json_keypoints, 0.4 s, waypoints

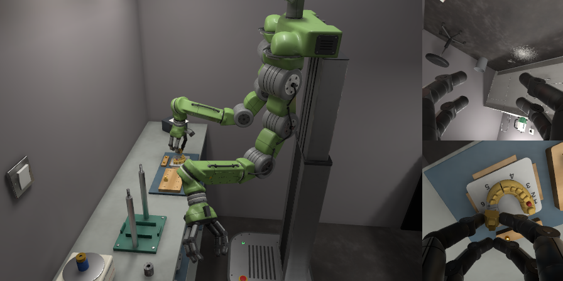R 520 -153 858, 11 -4 -99, 37 93 0, 14, tips 18 -16 146, 18 15 146, -18 7 146, -18 -6 146. L 285 611 956, -30 70 -64, -78 -57 -26, 66, tips 18 41 147, 18 -41 147, -18 -41 147, -18 41 147. Base. Camera 228 1288 1711, 7 -87 -48, -100 -9 1
{"right": {"points": [506.9, -148.2, 977.1, 513.8, -169.5, 858.0, 526.7, -137.5, 858.0], "thumb": [18.4, -15.8, 146.4], "index": [18.4, 14.6, 146.2], "middle": [-18.4, 6.9, 145.7], "ring": [-18.4, -6.1, 146.0]}, "left": {"points": [320.6, 526.2, 1033.7, 251.5, 586.3, 945.1, 318.6, 635.1, 967.6], "thumb": [18.4, 41.1, 147.0], "index": [18.4, -40.8, 146.8], "middle": [-18.4, -40.8, 146.8], "ring": [-18.4, 40.8, 146.8]}, "base": [0.0, 0.0, 0.000]}

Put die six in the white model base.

{"right": {"points": [506.6, -147.7, 961.1, 516.5, -162.8, 842.0, 524.0, -144.2, 842.0], "thumb": [18.4, -13.2, 144.8], "index": [18.4, 9.5, 144.7], "middle": [-18.4, 3.4, 143.9], "ring": [-18.4, -2.9, 144.2]}, "left": {"points": [319.6, 526.4, 1034.2, 251.5, 586.5, 944.9, 318.1, 634.9, 967.5], "thumb": [18.4, 41.3, 147.0], "index": [18.4, -40.6, 146.9], "middle": [-18.4, -40.6, 146.9], "ring": [-18.4, 40.6, 146.9]}, "base": [-0.2, -0.2, 0.000]}
